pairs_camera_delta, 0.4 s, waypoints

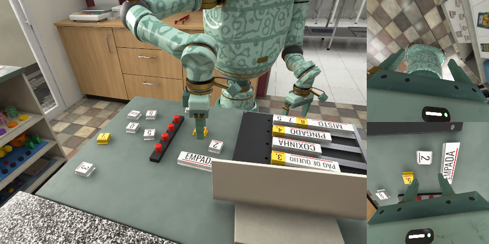R 49 18 621, 6 82 57, -15 57 -80, 50. L 485 -22 973, 5 81 59, -91 29 -31, 110. Base. Camera 1312, -6 -81 -58

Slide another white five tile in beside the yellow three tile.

R: position x=-155 y=-23 z=+59 rotation rx=-0.1 ry=-6.7 rz=-4.6 | L: position x=+0 y=+0 z=+0 rotation rx=+0.0 ry=+0.0 rz=+0.0 | base forward=+0 left=+0 turn_left=+0.0
